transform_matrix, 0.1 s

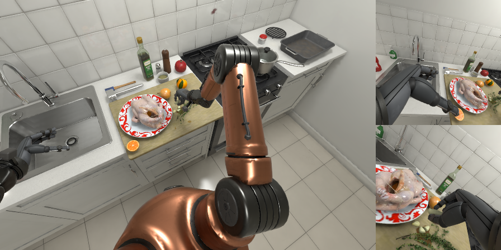R 585 -267 144, 27 28 -92, 95 9 30, 6, tips 13 26 105, 13 53 105, 5 37 60, -8 34 54. L 455 199 359, 24 -81 -54, -94 -33 7, 81, tips 13 10 103, 18 -89 104, 3 -89 105, -11 -90 102. Camera 42 -34 827, 48 -26 -84, -48 -88 0
right matrix: -0.166 0.950 0.266 0.585 0.955 0.087 0.283 -0.267 0.246 0.301 -0.922 0.144; gripper: 0.006; thumb: 0.013 0.026 0.105; index: 0.013 0.053 0.105; middle: 0.005 0.037 0.060; ring: -0.008 0.034 0.054
left matrix: 0.233 -0.941 0.245 0.455 -0.492 -0.331 -0.805 0.199 0.839 0.067 -0.540 0.359; gripper: 0.081; thumb: 0.013 0.010 0.103; index: 0.018 -0.089 0.104; middle: 0.003 -0.089 0.105; ring: -0.011 -0.090 0.102

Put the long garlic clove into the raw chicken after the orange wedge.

right matrix: -0.252 0.926 0.281 0.590 0.961 0.206 0.184 -0.244 0.113 0.316 -0.942 0.149; gripper: 0.002; thumb: 0.013 0.029 0.104; index: 0.013 0.050 0.105; middle: 0.005 0.036 0.061
